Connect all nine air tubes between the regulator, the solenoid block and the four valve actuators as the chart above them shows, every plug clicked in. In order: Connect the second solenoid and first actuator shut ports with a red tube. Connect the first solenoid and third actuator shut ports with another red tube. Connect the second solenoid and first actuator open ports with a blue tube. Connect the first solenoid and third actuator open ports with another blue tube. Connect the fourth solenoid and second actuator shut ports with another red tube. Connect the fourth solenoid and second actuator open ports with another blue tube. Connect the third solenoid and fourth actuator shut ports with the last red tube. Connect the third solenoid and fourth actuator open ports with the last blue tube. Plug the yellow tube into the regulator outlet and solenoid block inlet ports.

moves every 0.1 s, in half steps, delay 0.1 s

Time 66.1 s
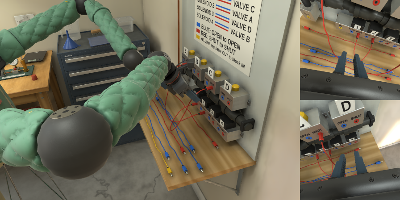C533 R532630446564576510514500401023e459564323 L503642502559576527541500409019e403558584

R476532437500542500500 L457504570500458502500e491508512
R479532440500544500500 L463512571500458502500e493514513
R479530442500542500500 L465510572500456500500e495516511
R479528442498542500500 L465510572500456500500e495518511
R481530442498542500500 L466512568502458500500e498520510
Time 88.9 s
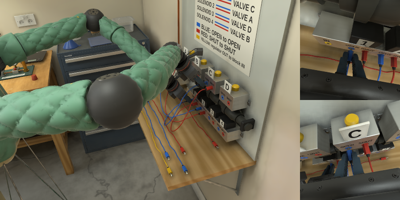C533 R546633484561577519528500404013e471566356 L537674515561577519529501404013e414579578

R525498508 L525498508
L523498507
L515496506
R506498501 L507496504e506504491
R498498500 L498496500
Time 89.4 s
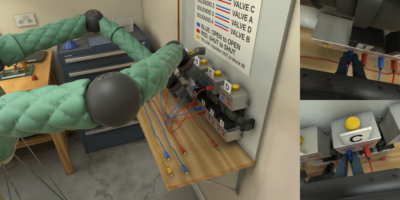C533 R547633484560578518528500404013e471567358 L539674515560578519529501404013e415580576

R496498499 L496496499
hold
hold
R498496500500500500510 L498496500500500498510
hold
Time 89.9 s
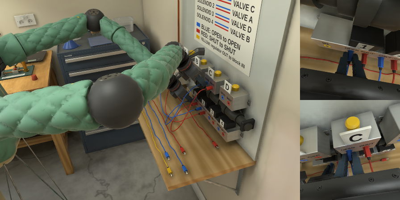C533 R547633484561577519528501404013e471567356 L539674515561577519529501404013e414579577

hold
hold
R492494498 L494494501
R481480495 L481478495
R468464488500500498508 L463460489500500500505
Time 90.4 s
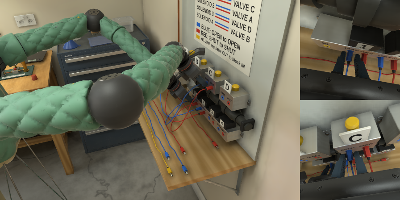C533 R547633484561577519528501404023e471566356 L538674515562576519529501404023e414579577

R461460464500506498500 L442438483498492500500e487474511
R463470440500514500500 L427426479498484500500e486462509
R471486421501520502500 L421422476498478500500e489458502
R475494412501522502500e487500452 L418422475500476502500e490458500
R478500411502524500500e487502452 L417426479500474502500e490462498
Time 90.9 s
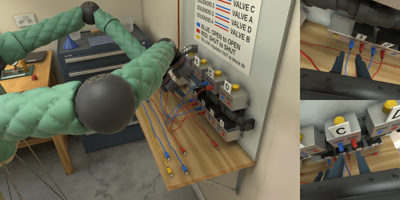C533 R539626473563576514521501402031e467562346 L524659511560576524538499407028e409569581

R476502410502526500500e487506452 L413426486500472500500e487462501
R471510413502528500500e488512456 L411436510498468500500e479468512
R464516416502532500500 L409446538498464500500e470474524
R460526435502530500500 L420472570498466500500e463492537
R460532452502530500500 L433490593498468500500e457504545
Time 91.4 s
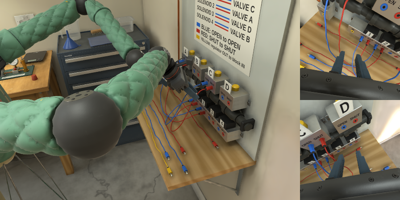C533 R533629451564577501497504400031e462562331 L502643511553576537560498420028e402558586

R463538465502528500500 L444508608498470500500e453516551
R464538471500526500500 L450514609500470500500e454520549
R464538471500524498500 L452514608500472500500e454522547
R464540471502524499500 L452516608500472500500e452522546
R469542472502526499500 L458518609500470500500e455526543
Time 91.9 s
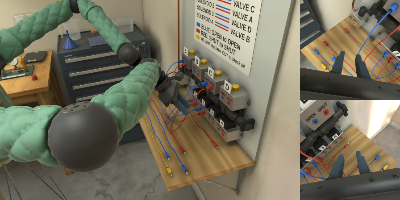C533 R524639440563576487474506404031e462566327 L488644536542577549578497438028e388559599

R482548479502528500500 L470528604500470500500e468530532
R509562490502530500500 L496544596499468498500e492538517
R535572500502532500500 L526558584499466498500e526542494
R561576510502530499500 L554568560500466498500
R574574517500526498500 L567568538500470498500
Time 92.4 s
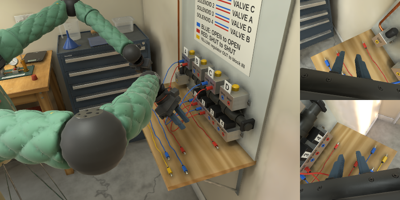C533 R523653436559577473450508414031e465573333 L485654561528577557592495462028e380565607

R579570520500524498500 L574568525500474498500
R577564524502522499500 L573564521500476498500e581556445
R575558523503520497500 L572560517500476498500e582554437
R571556521503518497500 L568556516500478498500e576556438
R558548517501516496500 L556548513500482498500
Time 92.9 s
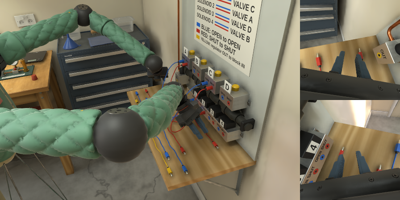C533 R543672442552576462433509426031e472585351 L503672570514577563599494485028e396577596

R542532514500512498500 L541534510500488498500
R521514507 L522516503
hold
hold
hold
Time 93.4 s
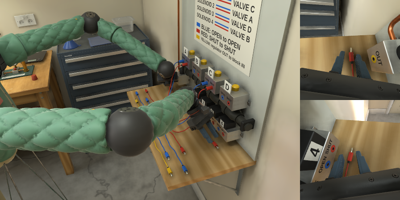C533 R553680445549576458427510433031e474591360 L513681572508577564600494495028e404584590

hold
hold
R500498500 L500498498
R500496498
R499496498
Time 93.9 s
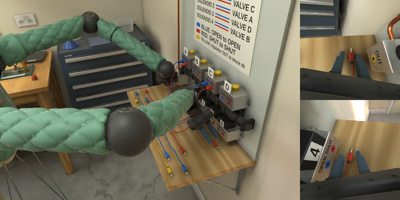C533 R553680445550576458427510432031e475591360 L513680572508577564600494495028e405584589

hold
hold
hold
R502504500500502500500 L506502501
R506510501 L512506503
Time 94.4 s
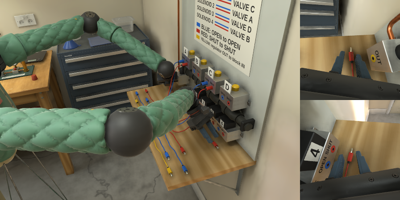C533 R553680445550576458427510432031e474591360 L513680572508577564600494495028e405584589

R507514504 L511510505500498498500
R505514503502502499500 L509514504
R501518502 L504520501
R500524500500500500500 L500524498
R498518500 L499516498e517520481
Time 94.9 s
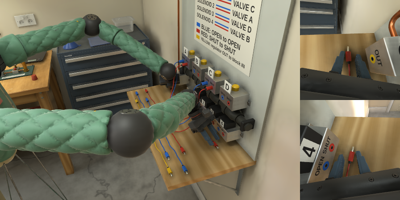C533 R554685445549576458426511434031e475594362 L516685573508576564600493496028e406588588

R499508498 L498508500
R499500498
hold
R499500498500500500469 L496500499500500500472
hold
hold
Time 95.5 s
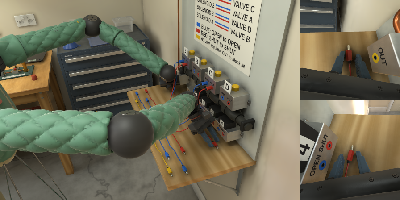C533 R554686445549576458426511433031e475595363 L516687573508576564600493495028e407588587

hold
hold
hold
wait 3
R489478495 L488476497
R479452495 L479450493
